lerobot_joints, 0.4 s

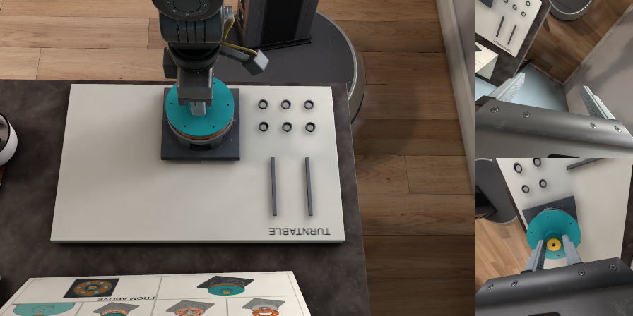R joints 104 48 -120 129 -69 -4 -89, 406 -314 874, 0 0 -100, 97 -23 0, 34. L joints 138 -4 -145 86 -32 52 -167, 566 79 1103, 0 0 -100, -17 98 0, 110. Torso joints 707. Camera 782 -359 1564, -35 11 -93, 21 98 3
{"right_j1.pos": 104.4, "right_j2.pos": 47.6, "right_j3.pos": -119.8, "right_j4.pos": 128.6, "right_j5.pos": -69.0, "right_j6.pos": -4.2, "right_j7.pos": -88.9, "right_grip.pos": 31, "left_j1.pos": 138.5, "left_j2.pos": -4.0, "left_j3.pos": -145.4, "left_j4.pos": 86.0, "left_j5.pos": -32.3, "left_j6.pos": 51.7, "left_j7.pos": -167.1, "left_grip.pos": 100, "t1.pos": 706.6}

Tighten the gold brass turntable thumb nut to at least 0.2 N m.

{"right_j1.pos": 104.4, "right_j2.pos": 47.6, "right_j3.pos": -119.8, "right_j4.pos": 128.5, "right_j5.pos": -69.0, "right_j6.pos": -4.1, "right_j7.pos": -88.9, "right_grip.pos": 0, "left_j1.pos": 138.5, "left_j2.pos": -4.0, "left_j3.pos": -145.4, "left_j4.pos": 86.0, "left_j5.pos": -32.3, "left_j6.pos": 51.7, "left_j7.pos": -167.1, "left_grip.pos": 100, "t1.pos": 706.6}
